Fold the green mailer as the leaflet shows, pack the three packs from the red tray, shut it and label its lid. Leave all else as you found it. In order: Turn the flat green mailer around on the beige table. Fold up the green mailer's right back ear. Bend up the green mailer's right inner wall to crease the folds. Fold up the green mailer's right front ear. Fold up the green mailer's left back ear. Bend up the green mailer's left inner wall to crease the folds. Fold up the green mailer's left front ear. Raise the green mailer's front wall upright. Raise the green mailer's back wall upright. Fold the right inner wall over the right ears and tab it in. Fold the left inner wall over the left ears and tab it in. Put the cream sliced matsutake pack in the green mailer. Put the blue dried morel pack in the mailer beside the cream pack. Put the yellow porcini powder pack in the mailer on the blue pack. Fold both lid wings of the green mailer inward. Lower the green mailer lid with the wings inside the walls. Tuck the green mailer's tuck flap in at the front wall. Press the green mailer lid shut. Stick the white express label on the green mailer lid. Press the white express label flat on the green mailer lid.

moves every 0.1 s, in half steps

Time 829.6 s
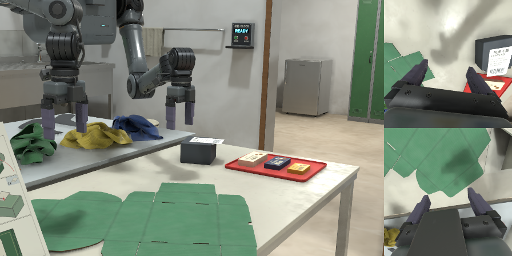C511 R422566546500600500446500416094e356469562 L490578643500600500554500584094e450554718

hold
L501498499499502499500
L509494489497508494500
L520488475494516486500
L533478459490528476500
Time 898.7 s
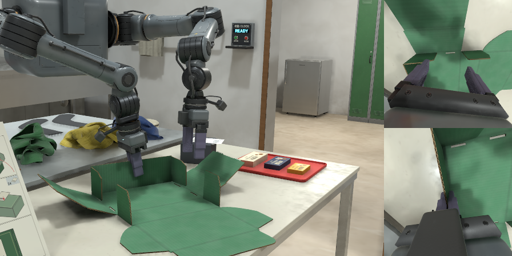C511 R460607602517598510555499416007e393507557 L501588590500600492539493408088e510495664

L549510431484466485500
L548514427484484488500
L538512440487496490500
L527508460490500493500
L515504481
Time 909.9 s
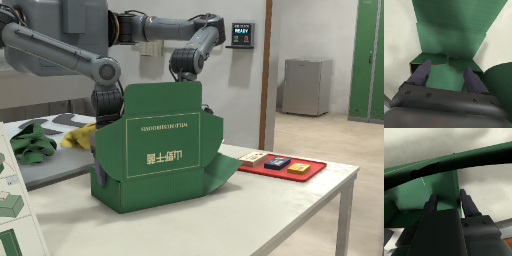C511 R447601567507600505418508443058e377501549 L495597601500600500554500416079e512500667

hold
R500522494484500502495
R504540487472498501492e529524513
R505540486472500495500e513534507
R503536486477500489486e493540499
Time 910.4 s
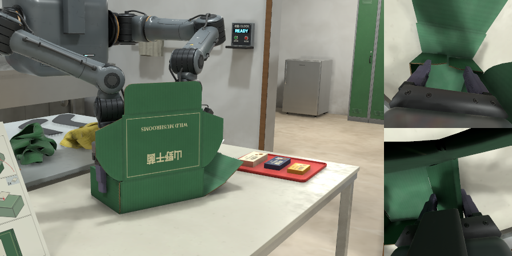C511 R448608565508599489419500442057e381505550 L495597601500600500554500416080e512501667

R503534489481500488500
R508532494486500489487
R504524493
R500516497499498499490 L496514504
R496514493500500500490
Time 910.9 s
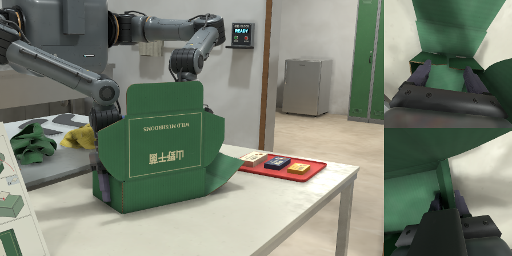C511 R449613562516597479419501441032e379510550 L495597601500600500554500416079e512501667

R491512492499500501490
R487510490497500503490
R484508488497500503490
R483506486497500503490
R481502488496500504490
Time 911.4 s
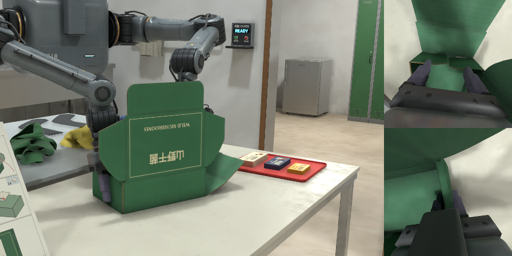C511 R448612561517597481419503441023e376510549 L496597601500600500554500416079e512501667

R484500490496500504490
R487500493496500504490
R491498495499500504491
R493498496499500504492
R496498499499500501493
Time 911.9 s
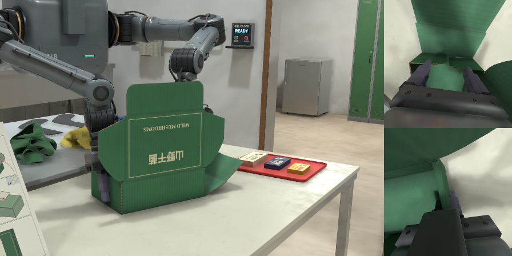C511 R446612560515597479419500441013e376510549 L495597601500600500554500416079e512501667

R496500499500500500493
R496500499500500500494
hold
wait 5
R496508499500500500508
R496518499
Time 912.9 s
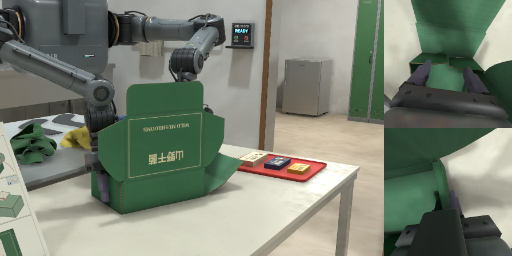C511 R446612560515597479419500441014e376510549 L495597601500600500554500416079e512501667

R496526499500502500508
R494530500
R496526502
R496526502
R494526500
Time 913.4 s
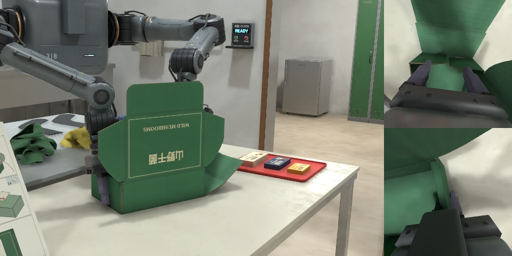C511 R446614559515597480419500442014e376511549 L495597601500600500554500416079e512501667

hold
hold
hold
hold
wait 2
L497502506e499490499
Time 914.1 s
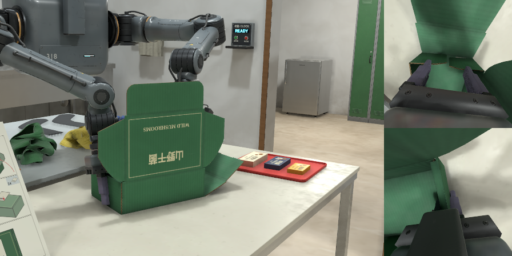C511 R446614560515597480419500442014e376512549 L495597601500600500554500416079e512501667

L497490506500500500490e501476501
R496526499497500500500 L500470511e502466507
L506454522500498500472e506454520
L514458549501496501500e518460545
L520468575501494501480e530476573
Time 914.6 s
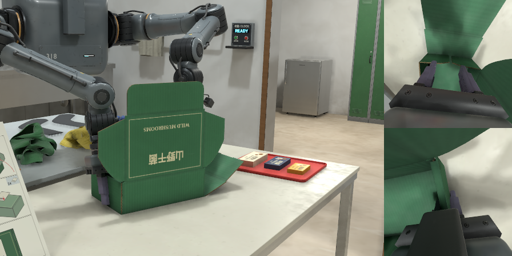C511 R446614560515597480419500442014e376512549 L497588606500600500555500417052e514491672

L528482590502484504500e533486590
L532490588502472510492
L537498571503454517500
L539502551505438524492
L540504539505428530500
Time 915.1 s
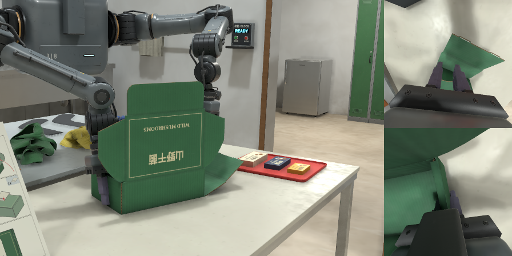C511 R446614560515597480419500442014e376511549 L506586627488599500580510441027e521492696

L542504532506424531492
L543502527506422531500
L542502526505420532492e503522561
L543504527505420532500e500520561
L546504524504424531496e499522559
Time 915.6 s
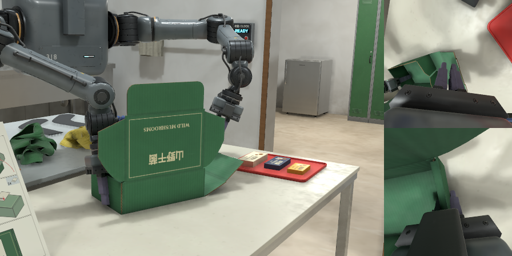C511 R446614560515597480419500442014e376512549 L518586634463592485591539512011e523499713

L548514513502432532500
L550526503498446534495
L552542486491466533500
L550554473485482530500
L539546471486494523500
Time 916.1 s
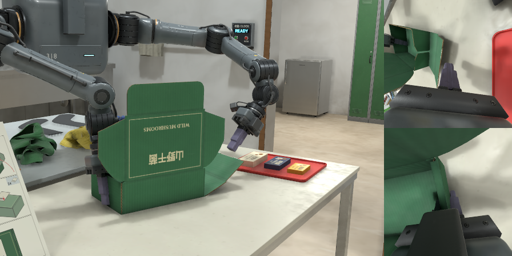C511 R446614560514597480419500442014e376511549 L532595633447576462562565544000e522509712

L526532481489500514500
L512518490493500507500
hold
hold
hold
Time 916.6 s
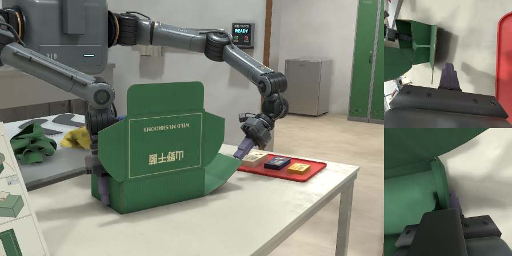C511 R446614560514597480419500442014e376512549 L536599630441569458556572540000e522514703

hold
hold
L484510493497498503500
L467518482495498509500
L456518474493498510500
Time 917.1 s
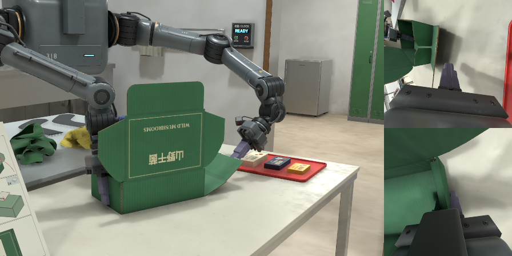C511 R446614560514597480419500442014e376511549 L532601628440567456554574539000e521516704

L453508469493500510500
L457484473
L461460474497500503528
L467456477496498504500
L464460477495500509540
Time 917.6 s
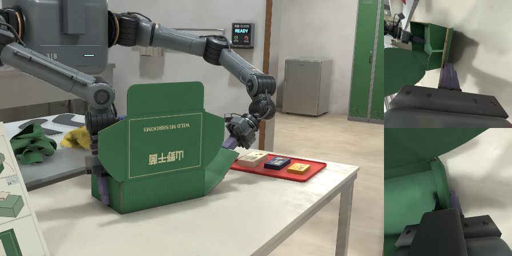C511 R446614560514597480419500442014e376511549 L521596620436561453549579536000e521518708

L463472475492500512540e500500508
L463484475490500513540
L460494473490500513540
L454500467492500512540
L447502463493500510540
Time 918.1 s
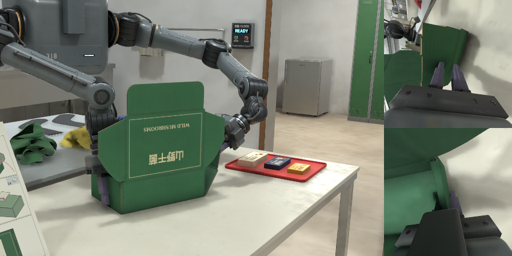C511 R446614560514597480419500442014e376511549 L509591611430549448539587529029e520521708

L443500462495500509540
L447502463496500504540
L454506470499500501539
L461508474504500496500
L464508474508500488509
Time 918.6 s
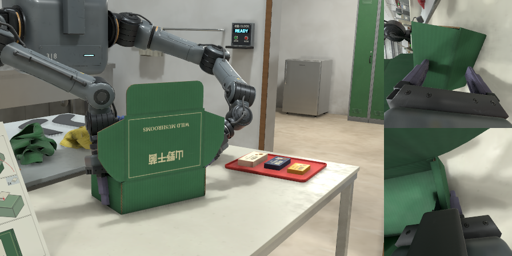C511 R446614560514597480419500442014e376511549 L496593601429549448539587529089e519527705

L471504478515500478500
L476502485523500467495
L481504491529500461500e508460466
L489506495530500460489e506456453
L491508497532500458500
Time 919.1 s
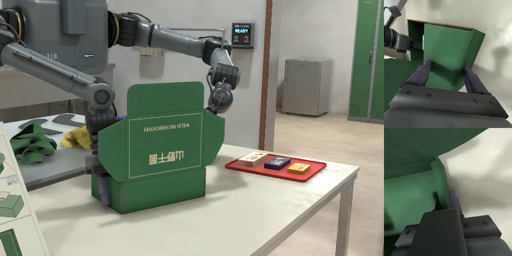C511 R446614560514597480419500442014e376512549 L491593598447575461561566545078e520519697

L494514500532500458490
L499522501533500457500
L497526503533500457489
L503534506532500458500
L502536504527502463500
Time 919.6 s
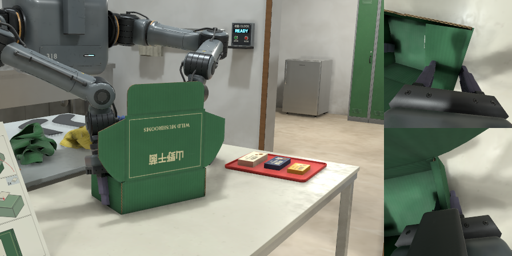C511 R446614560514597480419500442014e376512549 L491599598487599490579517558058e516512676

L502526504516500477500
hold
L502504507503500497500
hold
hold
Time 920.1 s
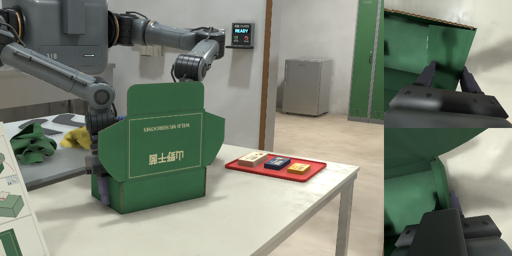C511 R446614560514597480419500442014e376512549 L492601598494600495580508559058e513511669

L504522498498500487495e494500489
L510540493492500473492e491508486
L510542490485500475500e499514501
L510540493481500482500
L507536493481500488490
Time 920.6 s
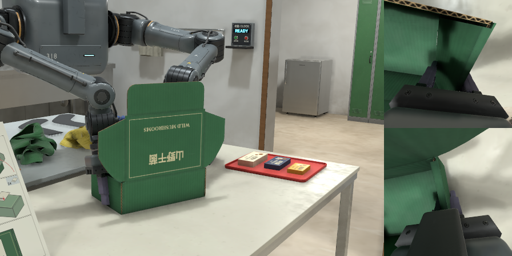C511 R446614559514597480419500442014e376512549 L495610596512598484581499559046e512514669

L506534494487500490481
L501528493493500496500
L496520490496500499490
L500514497499500499490
L503514500499500499490
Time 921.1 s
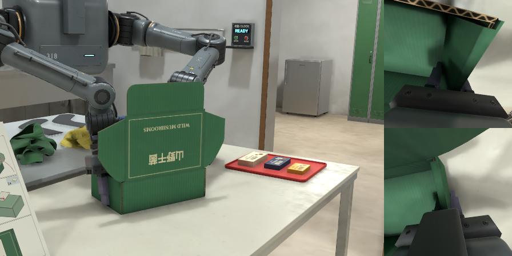C511 R446614559514597480419500442014e376511549 L497612596514597479581501559030e514516673

L506512503500500497490
L509510505501500496490
L511506505503500497490
L514502508
L514500508501500496490
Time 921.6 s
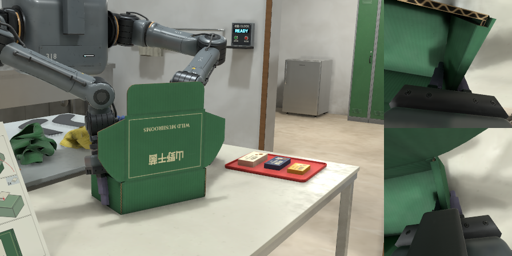C511 R446614559514597480419500442014e376512549 L498612596513597478581502559022e515516675

L510500507503500494490
L507500504503500494490
L504500504501500496491
L504500504501500496491
L503500503503500497492
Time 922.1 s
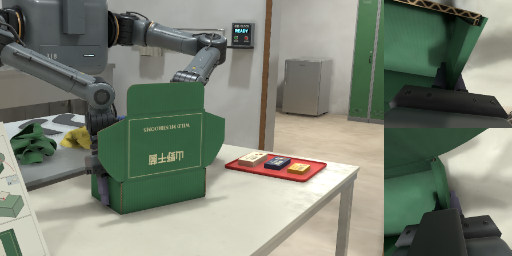C511 R446615559514597480419500442014e376512549 L499612597514597478581501559015e515516675

L501500501503500497493
L501500501501500499493
L500500500500500500493
L500504500500500500497
L500514500
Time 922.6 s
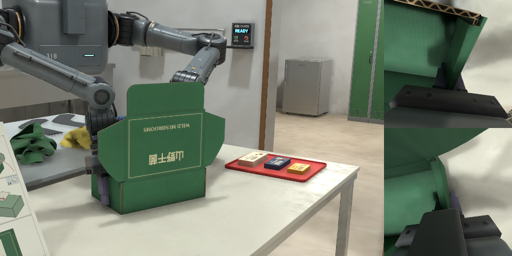C511 R446615559514597480419500442014e376512549 L499612597515597479581500559013e515516674

L500522500
L500530500500500500508
L500532503501500501508
L499528504
L499526504
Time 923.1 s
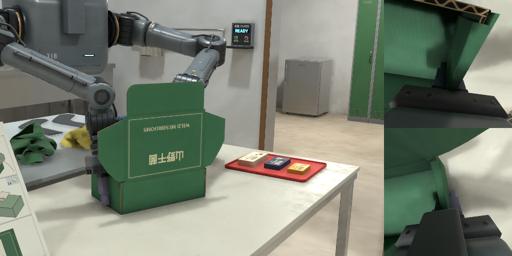C511 R446615559514597480419500442014e376511549 L499614597515597480581500559014e514517674

L499526504
hold
L499526504499500499500
hold
hold
hold
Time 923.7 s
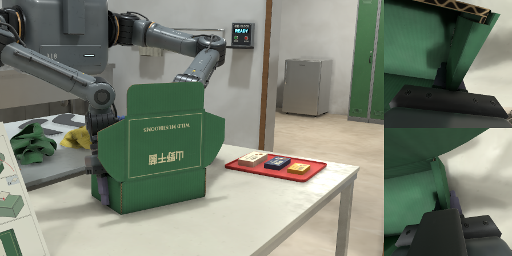C511 R446615559514597480419500442014e376512549 L499614597515597480581500559014e514517674

hold
R497524500497500497510 L499524504499500499510
R497524500497500497508 L499524504499500499508
hold
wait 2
L500524503
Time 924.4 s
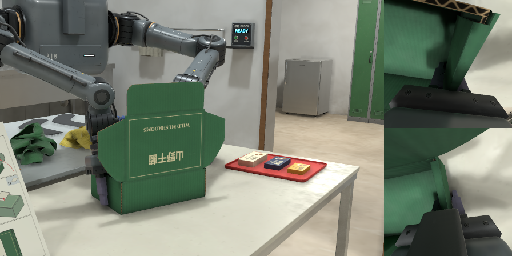C511 R446615559514597480419500442022e376512549 L499614597514597480581500559022e514517674

R494510500499500499500 L499510504500500500500e498498496
R496482502501498501500 L497482506501500501500
R497448503504498504500e500466497 L494448506504500504500
R500418503509500505500e498444496 L496420504510500507500
R501414501513500510500 L499414504513500510500
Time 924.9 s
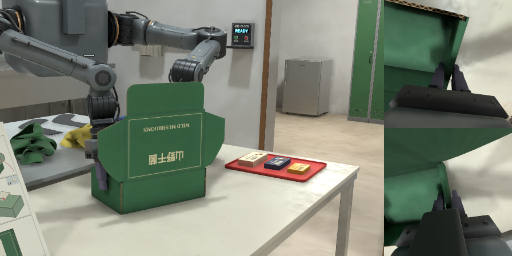C511 R445602560510598486419500441022e375505548 L498602598510598486581500558022e515511673

R499422504516500512500 L496422504514500511500e497444480
R492444506513500510500 L497444511516500510500e494444483
R486476497506500506500 L507474513e501468496
R486504492 L512504511
R491520495 L507520507
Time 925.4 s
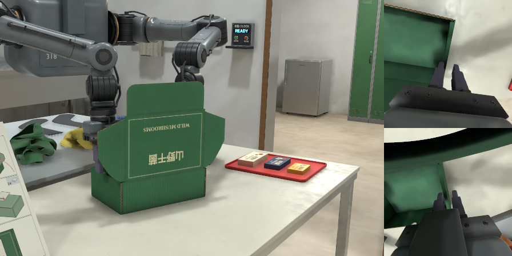C511 R443593560504600493419500441022e374498547 L500593601505600494581500558022e515501672

R497526497 L501526501
R499526499 L501526499
R500522500 L500522500
R499526499500500500500 L501526501
L501526501
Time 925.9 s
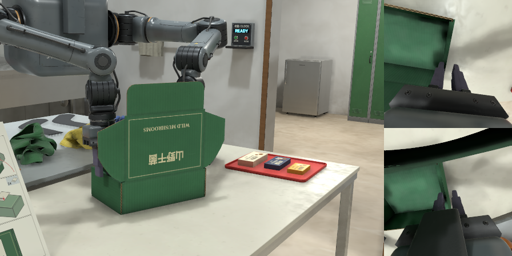C511 R443595560505600495419501441021e373500547 L499595601504600494581500558022e515503672

R499526499
R499518499 L501518501
R499500499 L501500501
R499490499 L501490501
R500490500 L501488499
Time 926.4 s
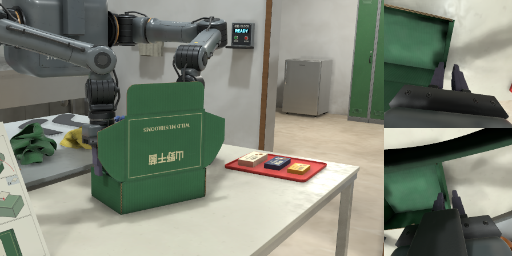C511 R443594560504600494419500441022e373500547 L500594601504600494581500558022e515503672

L501494499
hold
R500500500
R500492497497500497509 L504494501500500500512
R497476492490498493500 L514478503501500501500
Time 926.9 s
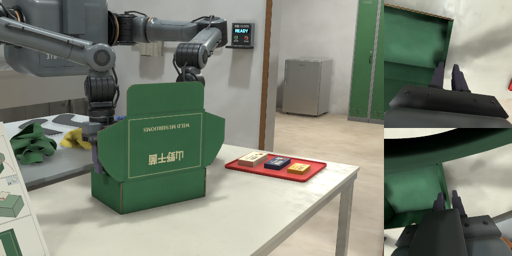C511 R443593559505600493419500441022e373499547 L500593601505600494581500558022e515502672

R494460486486490489511 L523466502503500503518e500462503
R490448482484474488500e457462490 L526464502503500503500e497450500
R487446485486456489507e450460491 L523472511e502462510
R487454493493438496500 L518488528501500501500e509482525
R486464500499426504500 L521500556501504501509e520492552
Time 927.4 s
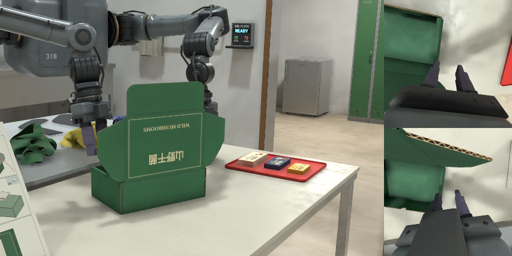C511 R439579556519597487449498414034e361490545 L506585606503600496582500558047e516493676

R487468505500420506500 L536502584501516499500
R487470505502418507504 L553500603501532499508
R485470505502418507500 L565502612503548500500
R486468503502418507500e486474503 L575502613504558501508
R486466500502422507500e494468506 L577502610504564501500
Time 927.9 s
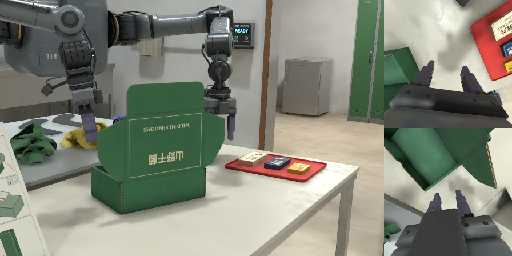C511 R435569557517598503524498403038e353484544 L523585635501600497598499521065e522492703

R491458495502438504505e496468507 L579502609503568500508
R501446482501466501500 L579502609503570500500
R513434466501502499500 L577506607506566500500e490502577
R526420453501534496500e502460513 L577512604504560498500e489502567
R527424451501546496500e505454515 L573526597503548500500e489510558
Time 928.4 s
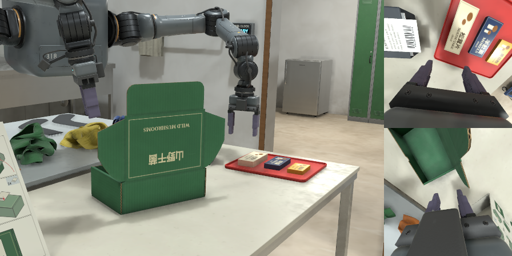C511 R439551548518598505529499404043e352475547 L545588665500600499592500461073e520492727

R520444464503538497500e505468513 L566544590503530500500e492520543
R512468479503524497500 L551550574501516499503e494520527
R504488490499512499500 L535542550e496518516
R500498497 L520528528e497514511
R500500500500500500500 L509512511
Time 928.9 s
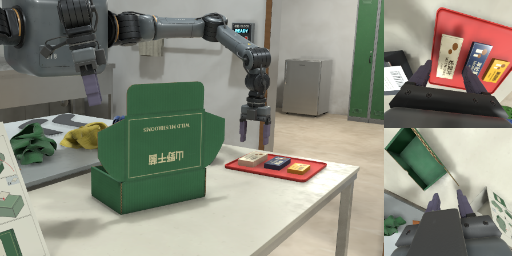C511 R441545544520598502514500401043e353470549 L555598680500600500588500452076e518497735

hold
hold
R500502500
hold
hold
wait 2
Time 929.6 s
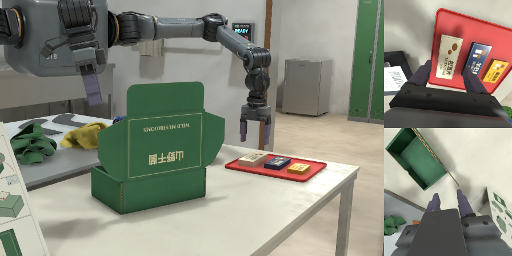C511 R441545544521598503514500401043e353470549 L556598679500600500588500452076e518497735

L500524500500502500497
L500546497e505524489
L499558499
L500558500
L501550499
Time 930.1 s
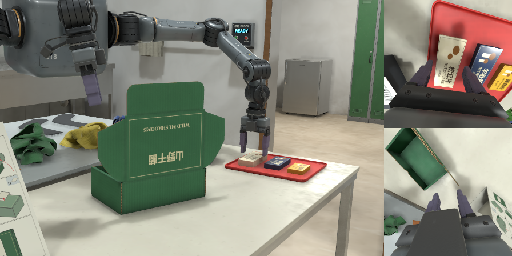C511 R441545544520598503514500401043e353471549 L556609679500600500587500451073e520502731

L500538500
L500520500
L500506500500502500497
hold
hold
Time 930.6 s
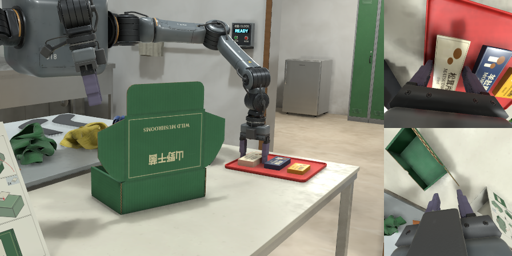C511 R441545544521598503514500401043e353470549 L556615679500600500587500450073e520504729

hold
hold
L500498500500498500497
hold
L500500500500500500497
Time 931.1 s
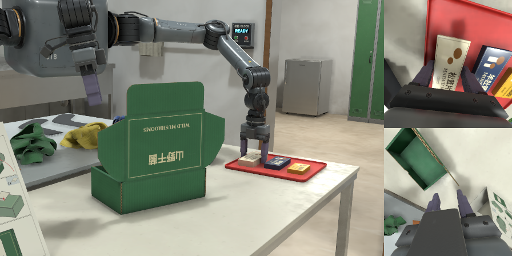C511 R441545544521598503514500401043e353471549 L556614679500600500587500451067e520504730

hold
L500500500500500500497
hold
L500500500500500500497
hold
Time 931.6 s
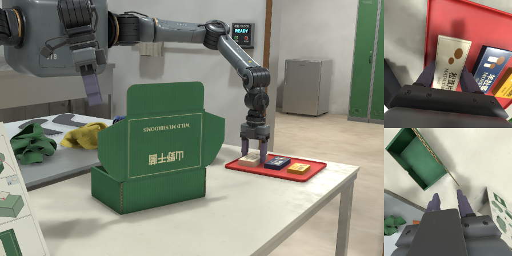C511 R441545544521598503514500401043e353471549 L556614679500600500587500451058e520504730

L500500500500500500497
hold
L500500500500500500497
hold
L500500500500500500497
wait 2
L500480500500500500497
L497456497
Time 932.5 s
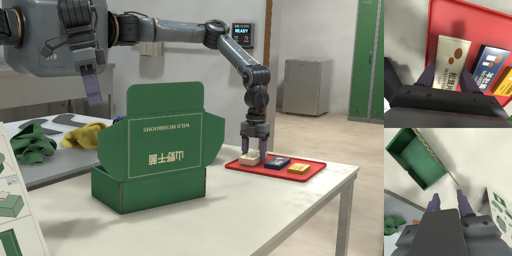C511 R441545544521598503514500401043e353471549 L556611679500600500587500451056e520504730

L488426486
L475406471
L458410451500494500500e499470499
L440426432500486500500e505470480
L426452415501476501500e512480459
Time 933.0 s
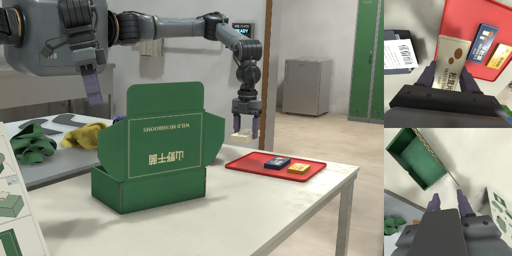C511 R441545544521598503514500401043e353470549 L546591669501600500590499456056e519496732

L417476407501466501500e514486439
L413492403500460500500e514490428
L413496400499456501500e511494413
L410498397499454501500e506484404
L410500397500454500500e500484395
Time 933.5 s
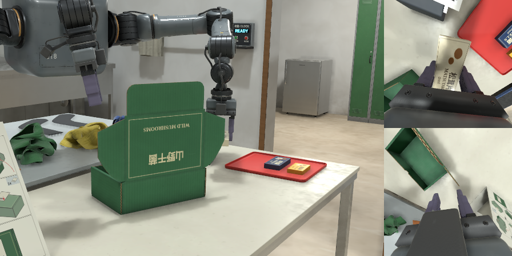C511 R441545544520598503514500401043e353470549 L520587639501600500600499496056e522493710

L411498399500454500500e493492391
L411500399499456501500e483490387
L410500397499462501500e475488387
L410498400499468501500e463492385
L410498400500472500500
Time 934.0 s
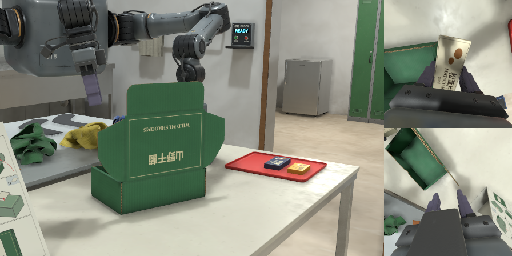C511 R441545544520598503514500401043e353470549 L495587610501600500595499532056e517490678

L411498399500474500500
L411500399499476501500
L413500400499476501500e433510403
L414498404500476500500
L422498411500480500500
